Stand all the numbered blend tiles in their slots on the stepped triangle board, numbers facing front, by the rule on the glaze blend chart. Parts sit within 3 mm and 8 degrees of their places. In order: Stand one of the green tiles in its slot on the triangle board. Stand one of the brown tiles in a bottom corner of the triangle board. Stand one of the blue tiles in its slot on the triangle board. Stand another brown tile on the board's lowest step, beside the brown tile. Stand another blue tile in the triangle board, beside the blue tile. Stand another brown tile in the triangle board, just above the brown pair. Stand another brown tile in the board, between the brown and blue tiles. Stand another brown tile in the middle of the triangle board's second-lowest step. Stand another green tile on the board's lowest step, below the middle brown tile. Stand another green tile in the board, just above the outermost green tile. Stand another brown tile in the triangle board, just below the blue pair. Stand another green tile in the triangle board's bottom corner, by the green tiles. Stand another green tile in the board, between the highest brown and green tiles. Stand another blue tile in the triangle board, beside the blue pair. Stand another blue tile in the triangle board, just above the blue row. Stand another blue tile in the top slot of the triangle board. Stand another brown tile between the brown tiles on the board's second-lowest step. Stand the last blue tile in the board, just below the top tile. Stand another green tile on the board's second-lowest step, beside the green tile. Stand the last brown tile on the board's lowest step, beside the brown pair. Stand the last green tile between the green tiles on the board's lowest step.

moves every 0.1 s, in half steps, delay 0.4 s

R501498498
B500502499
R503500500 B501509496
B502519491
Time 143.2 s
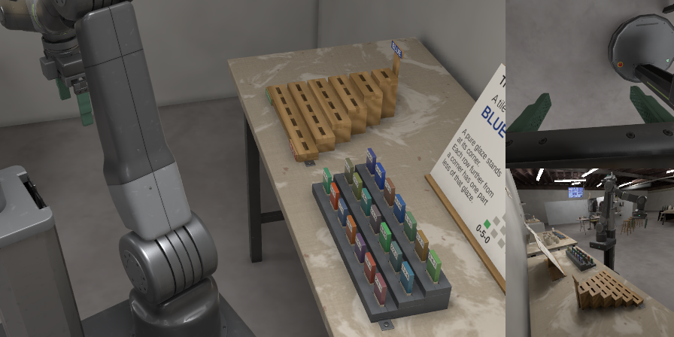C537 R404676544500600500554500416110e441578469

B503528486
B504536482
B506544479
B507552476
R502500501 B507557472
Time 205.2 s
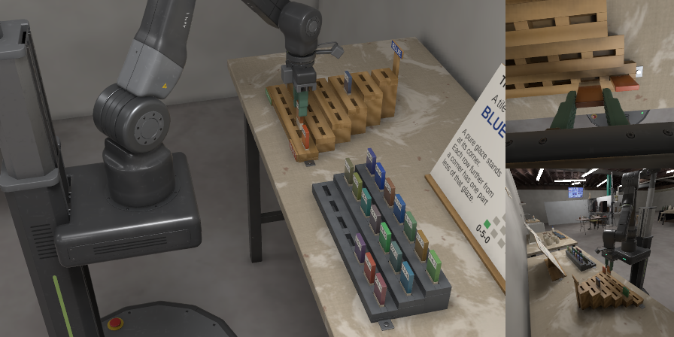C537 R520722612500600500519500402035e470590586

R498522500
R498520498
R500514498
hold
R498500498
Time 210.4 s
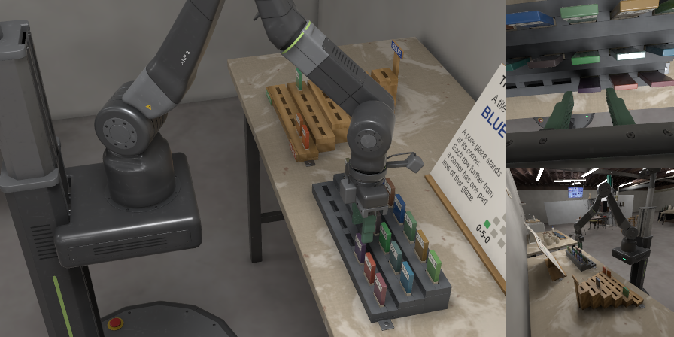C537 R543721499500600500519500402045e489594531

R500534502
R498540502
R498534502
R498522502
R496510501
hold
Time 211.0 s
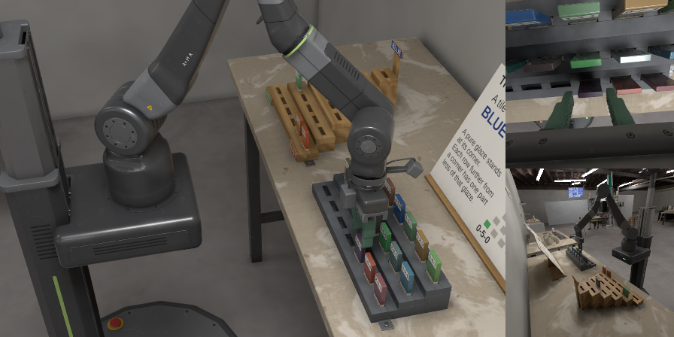C537 R543725499500600500519500402045e492596530

R498498502
R500498502498498500460
R498498502498498500460
R498498502500500500460
hold
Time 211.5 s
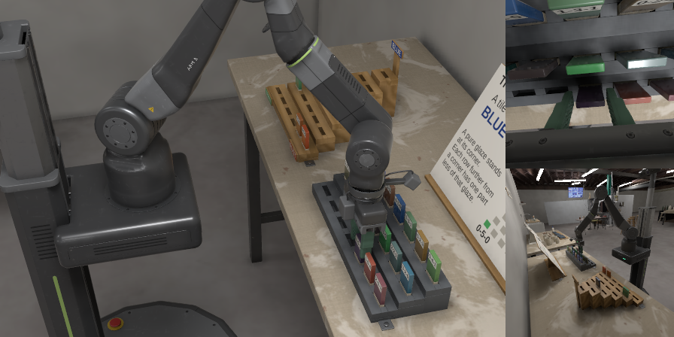C537 R543731499500600500519500402045e495599529

hold
R498498502500500500490
R498496502500500500490
R498482502500500500490
R498462502
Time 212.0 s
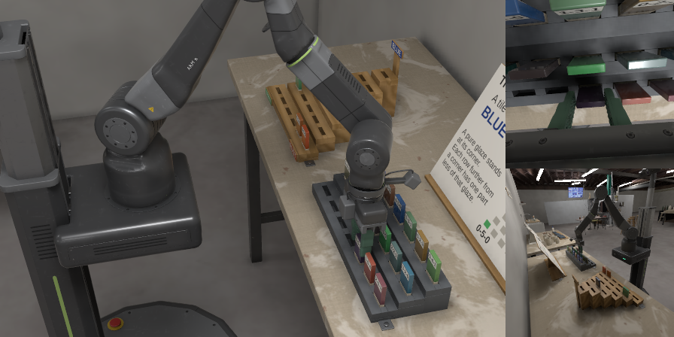C537 R543731499500600500519500402035e495599529

R497432506
R499412516
R502410543
R506422573
R508442593
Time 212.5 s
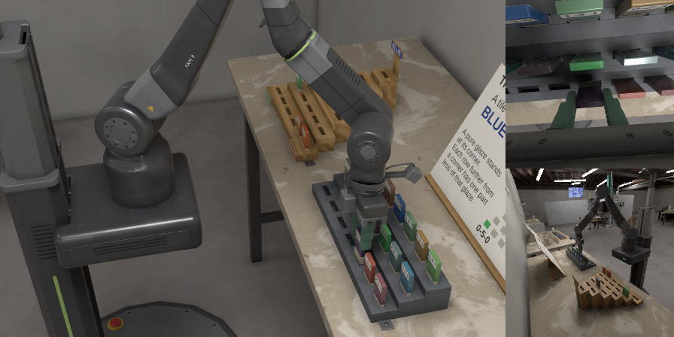C537 R543726499500600500519500402035e493597530

R508462605
R509480612
R511486614
R509490614
R509490614
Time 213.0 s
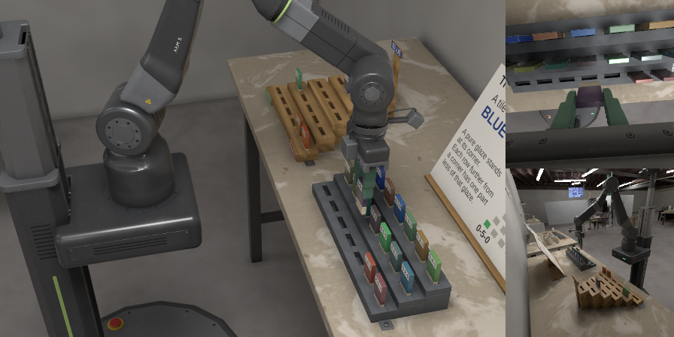C537 R544707513500600499519500402035e480587540

R509490612
R511488612
R511488612
R511490614
R509490614
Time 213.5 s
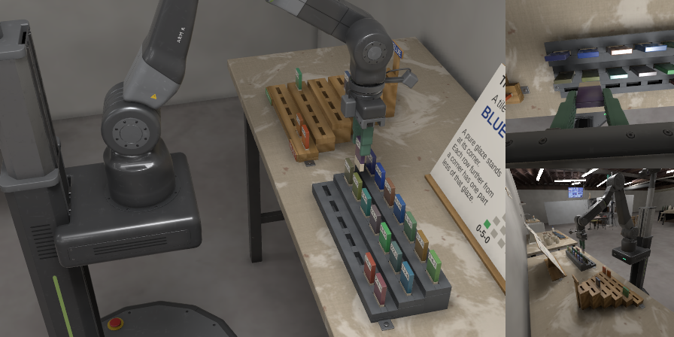C537 R547703546500600499519499402035e476585552

R509490612
R509490612
R511490612
R509488612
R509488612
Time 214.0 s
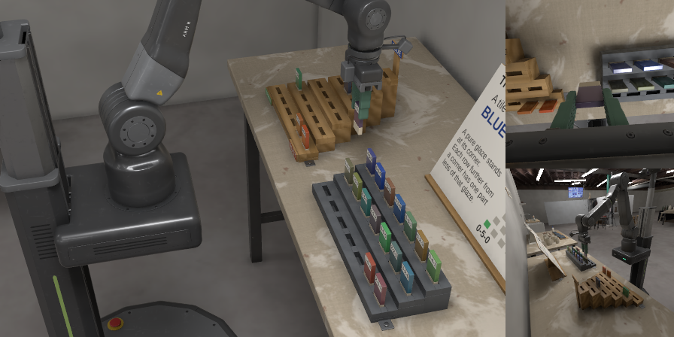C537 R550700574500600499519499402035e477587564

R509494610
R510502608
R508522593
R506544573
R504550542
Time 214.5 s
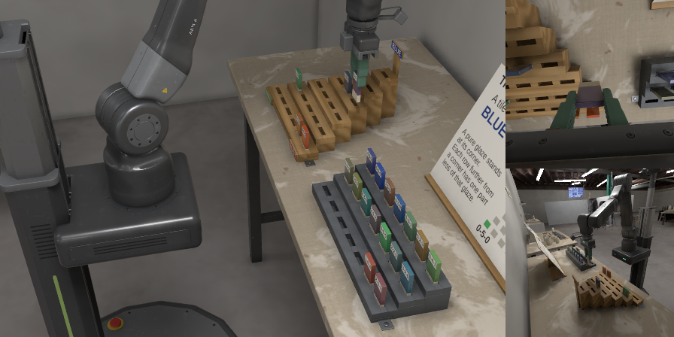C537 R554698607500600499519499402035e479591577

R499540514
R498520500
hold
hold
hold
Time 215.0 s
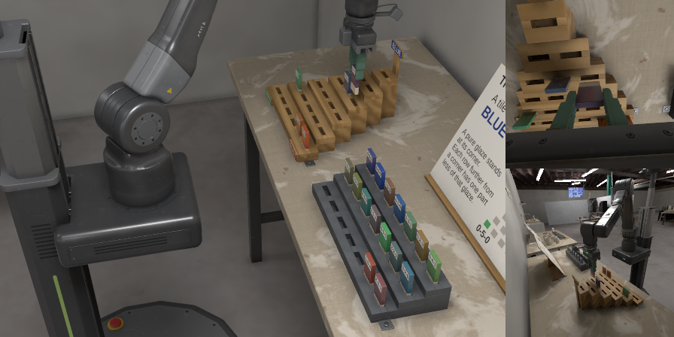C537 R556707627499600499519499402035e484600591

hold
hold
R499498494
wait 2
R498498498
hold
R498500498
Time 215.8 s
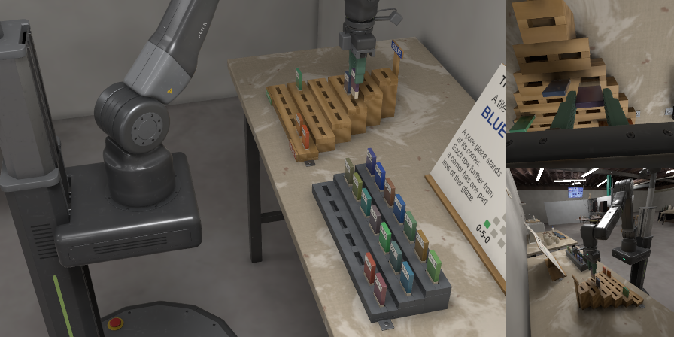C537 R556708626500600500519500402035e485601591

R498508498
R500516500
R500520500
R498522500
R498522498500500498500
R498522498
R498518498
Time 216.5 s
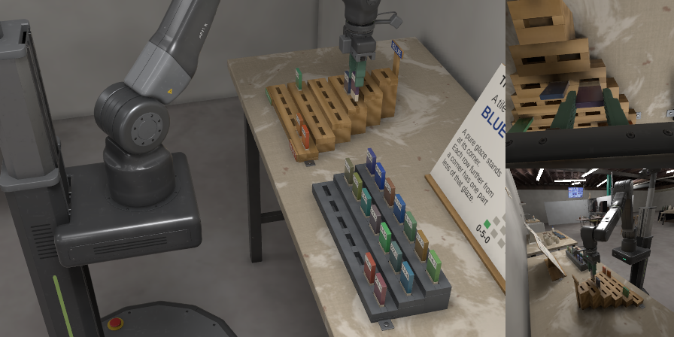C537 R556711626500600500519500402035e486602592

R498514498
hold
R498500498
hold
hold
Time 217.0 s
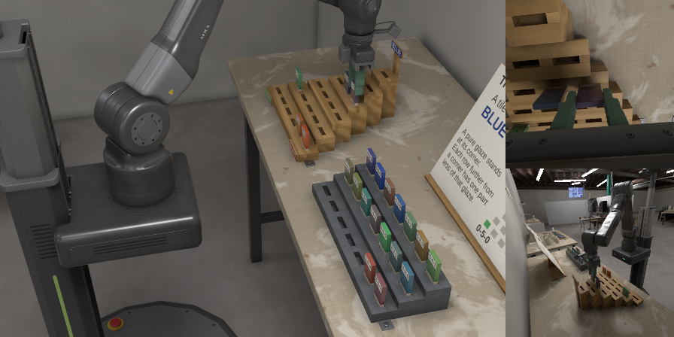C537 R556717627500600500519500402035e488604593

R498500498500500500510
hold
hold
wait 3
R498490498
R498474498
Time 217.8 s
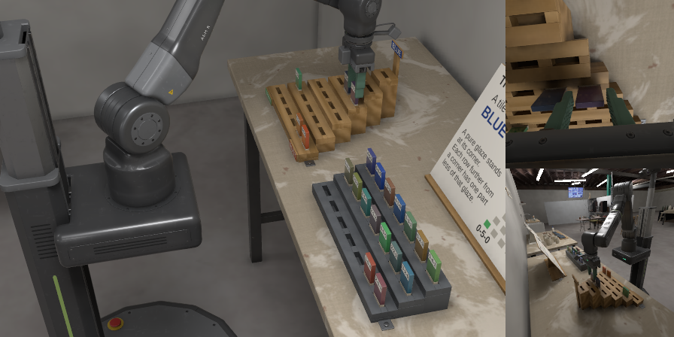C537 R556718626500600500519500402045e488604594

R499454496
R498432489
R496428469
R494446436
R494472407
R492494393
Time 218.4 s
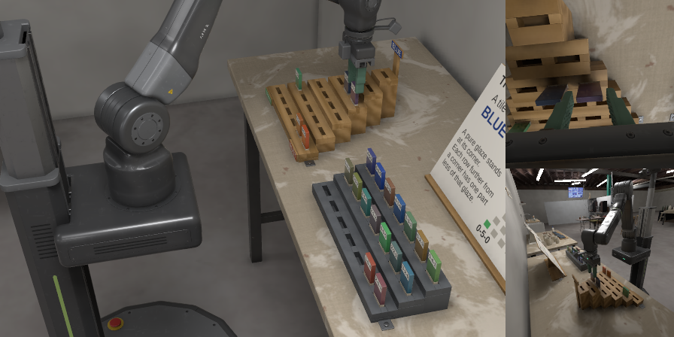C537 R556714626500600500519500402045e486602592

R491504388
R489508388
R489508388
R489508388
R491508388
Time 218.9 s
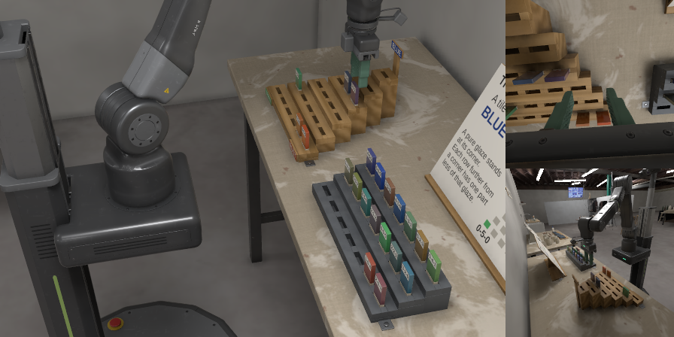C537 R555702611500600500519500402045e481593580

R491508388
R489508388
R489506388
R491506388
R491508390
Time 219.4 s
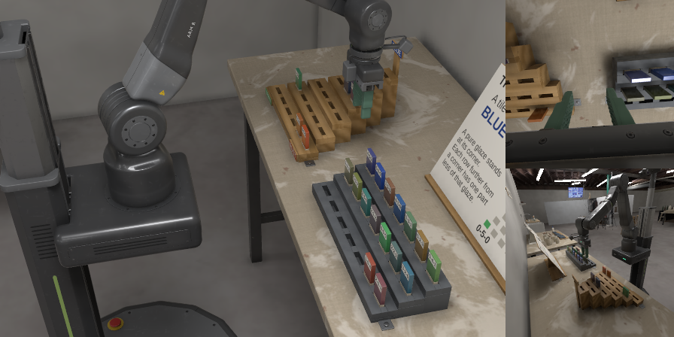C537 R552704579500600500519500402045e480589567

R489510390
R489508390
R491508388
R491508388
R491508390
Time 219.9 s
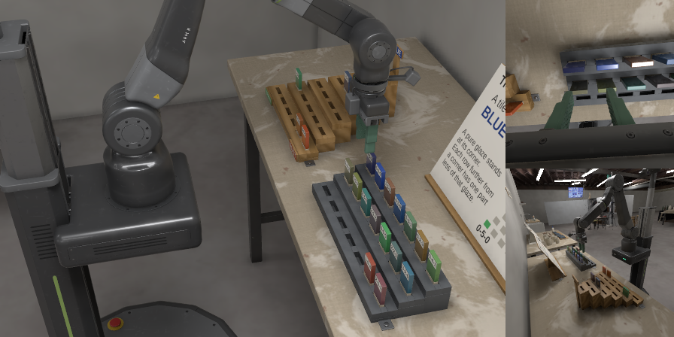C537 R550707549500600500519500402045e480587555

R491506390
R489508390
R489510390
R490516396
R492530407
